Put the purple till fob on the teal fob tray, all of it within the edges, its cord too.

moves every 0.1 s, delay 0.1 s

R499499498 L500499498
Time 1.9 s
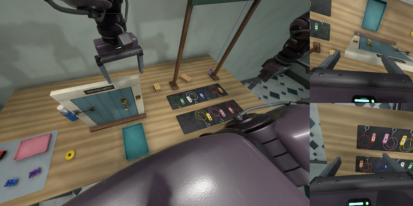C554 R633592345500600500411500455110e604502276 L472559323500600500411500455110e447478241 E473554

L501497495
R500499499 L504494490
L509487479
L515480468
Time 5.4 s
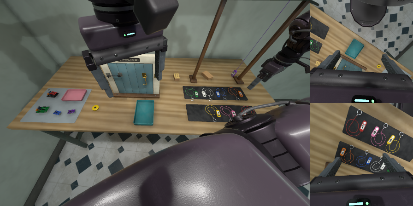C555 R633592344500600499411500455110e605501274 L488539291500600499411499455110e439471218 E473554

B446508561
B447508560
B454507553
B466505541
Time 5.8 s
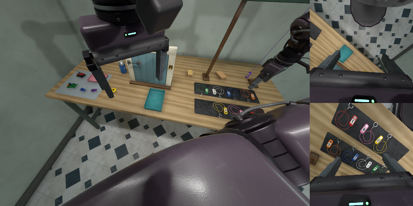C554 R634592346500600500411500455110e604502279 L488539292500600500411500455110e440472223 E473554

B481503524
hold
hold
hold
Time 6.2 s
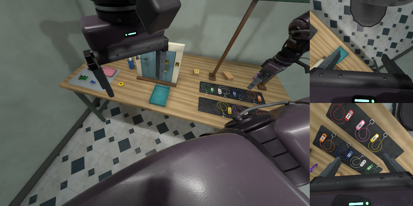C554 R633592346500600500411500455110e604502278 L488539292500600500411500455110e439472222 E473554

hold
hold
hold
hold
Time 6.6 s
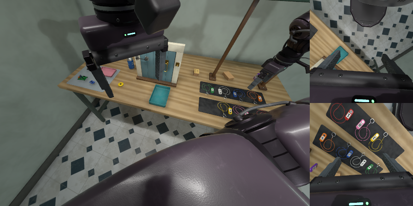C554 R633592345500600500411500455110e604502277 L488539291500600500411500455110e439472221 E473554

hold
E499499
E488484
E469458
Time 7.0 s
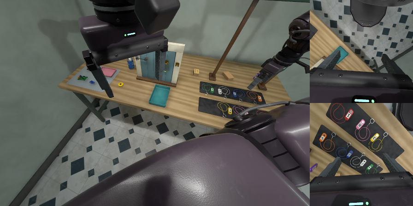C553 R632592347500600500411500454110e604502278 L487540291500600500411500454110e439472220 E472553

E451434
E444425
E455439
hold
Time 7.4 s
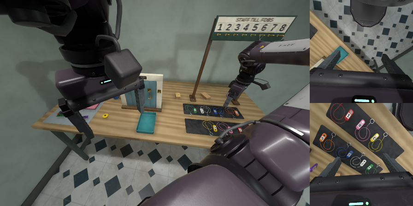C537 R604599367500600500423500437110e591509294 L474546283500600500423500437110e442479203 E460537

hold
hold
hold
hold
L500499498
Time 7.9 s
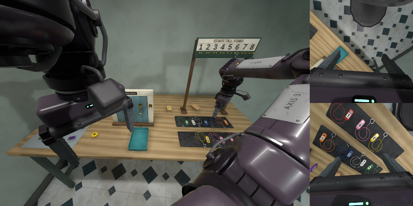C534 R599600371500600500425500434110e588510297 L472548281500600500425500434110e443480200 E458534

hold
R501495499502501501460
R503489501505502502460
R506479505509504503460
R510466509515507505500
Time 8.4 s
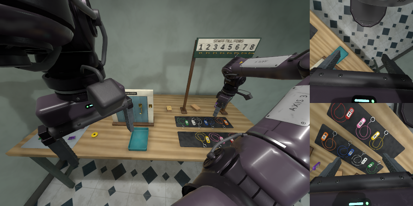C534 R600596372497600507423503436110e590510292 L472548281500600500425500434110e443480200 E458534

R513456512520509507500
R514452513521510508460
R515452515521510508460
R515452516521510508466
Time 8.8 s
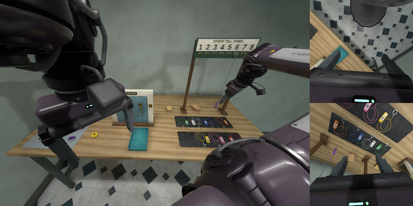C534 R606576379490592538414511451060e598512277 L472547281500600500425500434110e443480201 E458534

R515452516522510508500e517521475
R516450516522510508500e517526480
R516450515522510508500e517530487
R516450516522510508500e514528491
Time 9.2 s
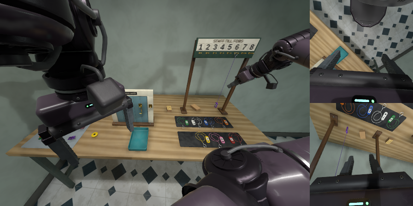C534 R613554386488573568406514469040e605522267 L472547281500600500425500434110e443480201 E458534

R516451518521510507500
R516451519521510507500
R516451520522510508500
R517452522522510508500
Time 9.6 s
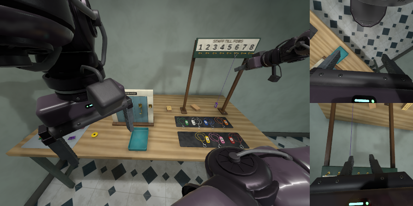C534 R621533395493546588401509488040e608531266 L472548281500600500425500434110e443480201 E458534

R516458524520509507500
R512468524518508506500
R508479521514506505500
R504489515509504503500
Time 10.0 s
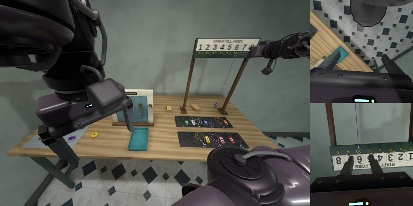C534 R626519406501522598400501501040e609538272 L472548281500600500425500434110e443480201 E458534

R501495507505503501500
R499498501
R500499498501500500500
hold
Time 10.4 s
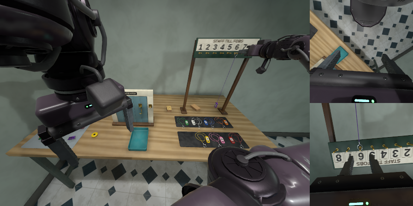C534 R627518408503517598400500503040e610539273 L472548281500600500425500434110e443480201 E458534

hold
hold
hold
R499498497
hold
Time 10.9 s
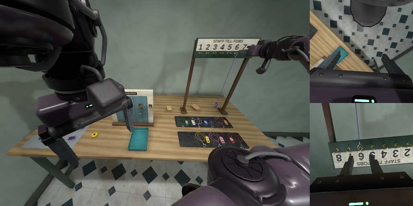C534 R627519408503517598400500503040e610539273 L472548281500600500425500434110e443480200 E458534

hold
hold
R501502505500500500496
R502505513
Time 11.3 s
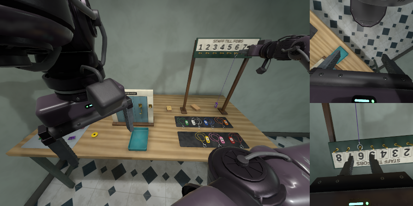C534 R627519409503517598400500503040e610539274 L472548281500600500425500434110e443480201 E458534

R502508521
R502509527
R502507527
R502505523500501500500
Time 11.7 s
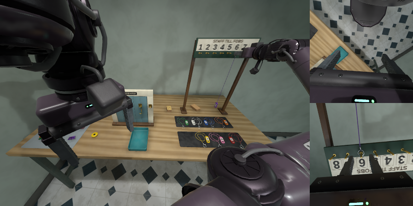C534 R628523420503517598400500503040e607539284 L472548281500600500425500434110e443480200 E458534

R501502515
R500500507
R500499502
hold
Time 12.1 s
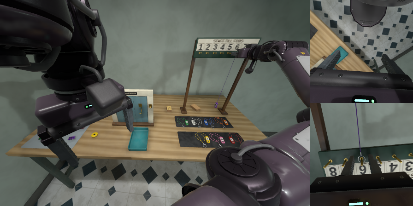C534 R628524425504518598400500504036e606539289 L472548281500600500425500434110e443480200 E458534

hold
hold
R500499498500500500478
hold
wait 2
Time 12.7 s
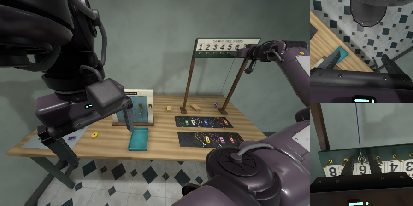C534 R628524425504518598400500504022e606539289 L472548281500600500425500434110e443480200 E458534

hold
R500499498500500500492
R500497496
R499494493
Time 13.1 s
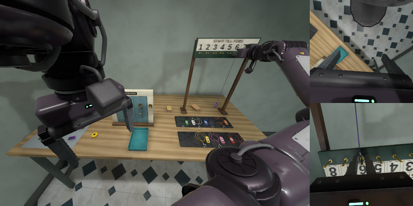C534 R628524425504518598400500504019e606538289 L472548281500600500425500434110e443480200 E458534

R499492490
R499492487
R498489484
R494482483
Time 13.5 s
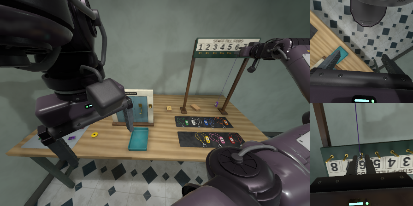C534 R628520420504518598400500504019e607538285 L472548281500600500425500434110e443480200 E458534

R489477481e501491489
R484477480500499500500e501491487
R480482478500497500500e502494486
R477492476499496499500e504501483
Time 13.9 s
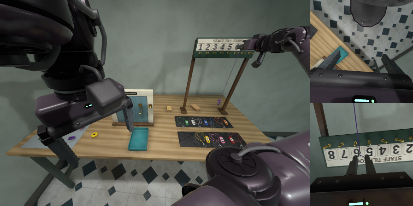C534 R621512412502518598400500502019e608535278 L472547281500600500425500434110e443480200 E458534

R473498474499495499500e505506481
R468499471499493500500e505507480
R463500470498493500500
R458499471498493499500
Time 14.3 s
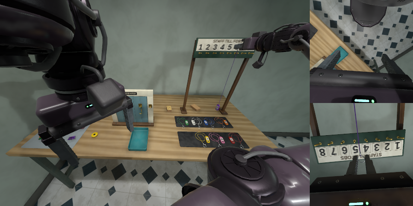C534 R607512401494520598400501494019e610538269 L472548281500600500425500434110e443480201 E458534

R453499473498493499500
R450499475498493499500
R448499477498492500500
R447499478498492500500e500500497
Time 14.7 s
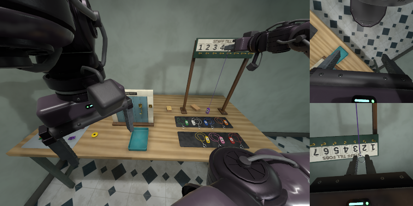C534 R586512390484523596401502483019e611540265 L472548281500600500425500434110e443480201 E458534

R447499479498493499500e499496499
R447500479498493499500e499496502
R446499478498492499500
R447499478498492500500
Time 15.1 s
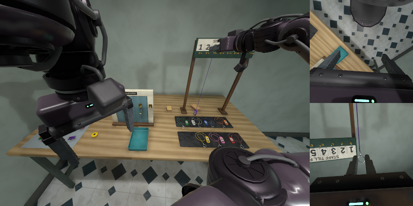C534 R562512382474526593404502473019e610538265 L472548281500600500425500434110e443480201 E458534

R448499477498493500500
R447499475499493499500
R447499474499493499500
R447499473498493499500e496486511
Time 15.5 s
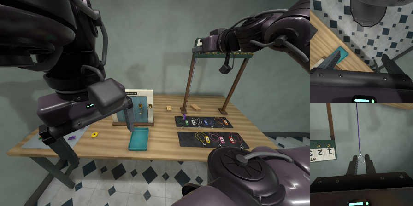C534 R539512372465528589407502463019e609535270 L472548281500600500425500434110e443480201 E458534

R448499474498493499500e494482511
R447500475498493499500e492480515
R447500476498492500500e489478515
R447499478498492500500
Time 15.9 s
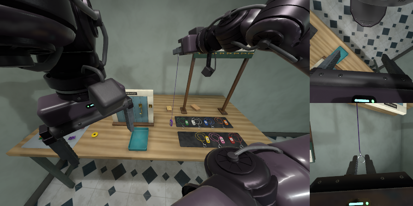C534 R516512362456531584411502453019e605525276 L472548281500600500425500434110e444480201 E458534

R450499479499493500500
R453502481499493499500
R458506483499493499500
R462510484498493500500
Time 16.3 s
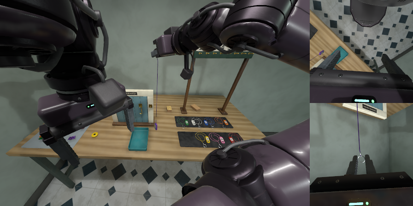C534 R495514354449534579417502445019e599514280 L472548281500600500425500434110e444480201 E458534

R467514485498492500500
R471519486499492499500e493494508
R475523487499493500500
R479524488499494500500
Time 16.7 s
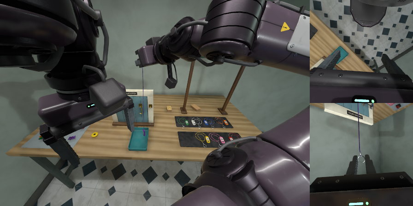C534 R482522349441536572423501436019e595510284 L472548281500600500425500434110e444480201 E458534

R484520490499495499500
R488514492499497500500
R493508493
hold
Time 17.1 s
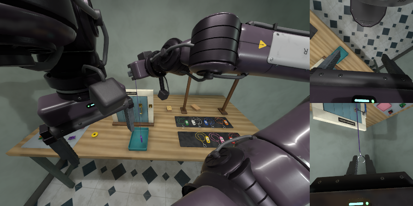C534 R476529346437537569426500433019e593509286 L472548281500600500425500434110e444480201 E458534

hold
R500499499
hold
hold
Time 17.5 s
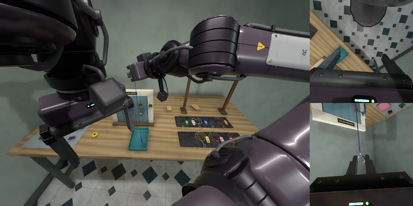C534 R476530346437537568426500432019e593509287 L472547281500600500425500434110e444480201 E458534

hold
hold
hold
hold
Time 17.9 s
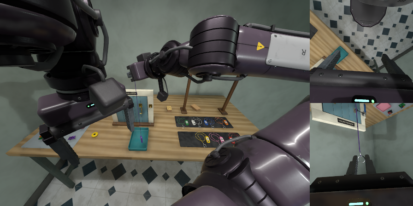C534 R476530346437537568426500432019e593509287 L472548281500600500425500434110e444480201 E458534

R500499498
hold
hold
hold
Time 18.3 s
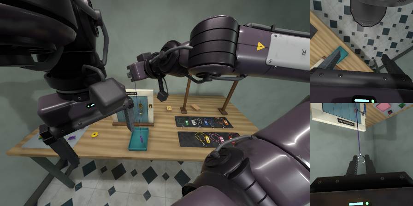C534 R476529346437537568426500432019e593509287 L472548281500600500425500434110e444480201 E458534

hold
hold
hold
hold
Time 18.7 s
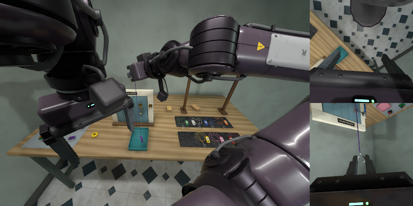C534 R476529346437537568426500433019e593509287 L472548281500600500425500434110e444480201 E458534

hold
hold
hold
hold
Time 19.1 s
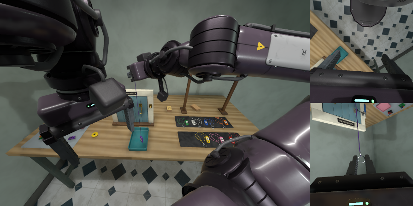C534 R476529346437537568426500433019e593509287 L472548281500600500425500434110e444480201 E458534

hold
hold
hold
hold
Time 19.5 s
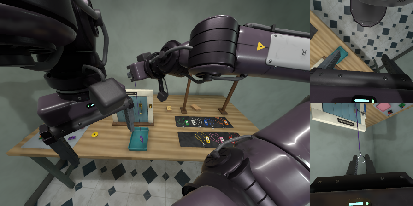C534 R476529346437537568426500432019e593509287 L472548281500600500425500434110e444480201 E458534

hold
hold
hold
hold
